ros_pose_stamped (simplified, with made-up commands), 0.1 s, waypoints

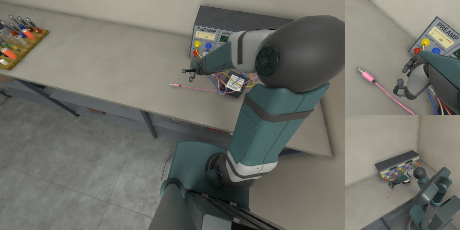R 520 227 925, -3 17 -98, 98 19 0, 11, tips 17 28 106, 18 66 108, 6 43 74. Base. Camera -2 189 1519, 40 11 -91, 26 -96 0
pose: {position: {x: 0.5200, y: 0.2266, z: 0.9252}, orientation: {x: -0.636, y: -0.767, z: -0.057, w: 0.066}}
gripper: {position: 0.0113}
thumb: {thumb_x: 0.0173, thumb_y: 0.0285, thumb_z: 0.1061}
index: {index_x: 0.0176, index_y: 0.0660, index_z: 0.1076}
middle: {middle_x: 0.0059, middle_y: 0.0435, middle_z: 0.0744}
base: {forward: 0.0000, left: 0.0000, turn_left: 0.000}

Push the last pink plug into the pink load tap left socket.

pose: {position: {x: 0.5047, y: 0.2620, z: 0.9156}, orientation: {x: -0.663, y: -0.733, z: -0.104, w: 0.111}}
gripper: {position: 0.0116}
thumb: {thumb_x: 0.0172, thumb_y: 0.0284, thumb_z: 0.1060}
index: {index_x: 0.0169, index_y: 0.0664, index_z: 0.1080}
middle: {middle_x: 0.0058, middle_y: 0.0431, middle_z: 0.0746}
base: {forward: 0.0005, left: 0.0000, turn_left: 0.001}
